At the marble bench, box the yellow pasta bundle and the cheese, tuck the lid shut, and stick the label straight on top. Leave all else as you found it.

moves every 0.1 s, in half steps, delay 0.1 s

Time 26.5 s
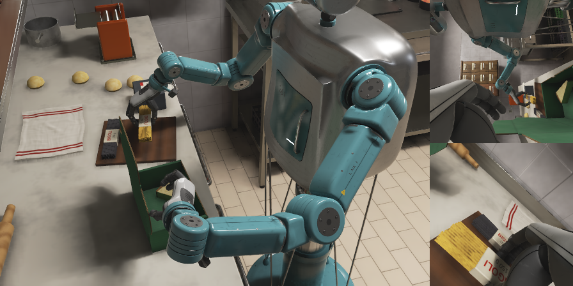C538 R435722560500600500401500485037t515520624i521572625m504572625e511705602 L466681428436558550461532414055t515488624i521418626m504418625e546677409

R539464395500476500500
R542480392500472500500
R543492389499470498500
R543496389499470498500
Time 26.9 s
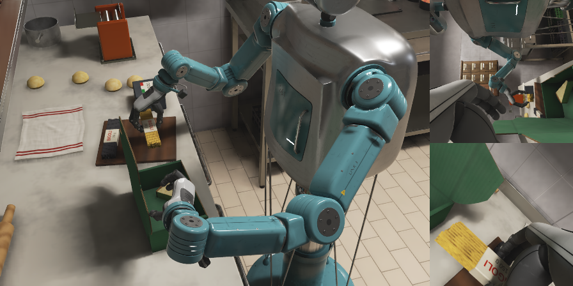C538 R444715538500600501405500467037t515520624i521572625m504572625e506706591 L466682428436558550461532414055t515488624i521418626m504418625e546677409

R543500389500470500500
R540502388498470501500
R538504387498470501500
R535506386499470498500
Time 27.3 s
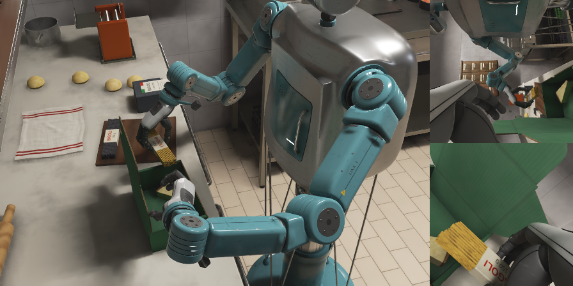C538 R452716515500600500415500448037t515520624i521572625m504572625e504706578 L466681428436559550461532414055t515488624i521418626m504418625e546677409

R533506385499472498500e470480448
R529506386498472501500e454466461
R524508395498474501500e446456468
R522508407497478499500e450456469
